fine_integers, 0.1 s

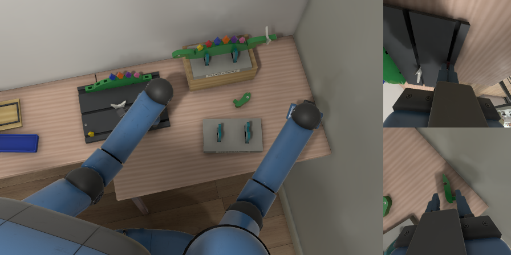R 562 -496 59, 36 -21 -91, -32 -94 9, 40. L 518 14 44, -8 32 -94, -97 -26 0, 6. Base. Camera 79 -159 1336, 32 1 -95, 5 -100 1
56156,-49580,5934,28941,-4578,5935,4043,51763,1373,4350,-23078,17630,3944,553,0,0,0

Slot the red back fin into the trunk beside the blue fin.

56163,-49576,5931,28936,-4578,5932,4043,51576,2198,4714,-23955,18281,2225,0,-1,14,2
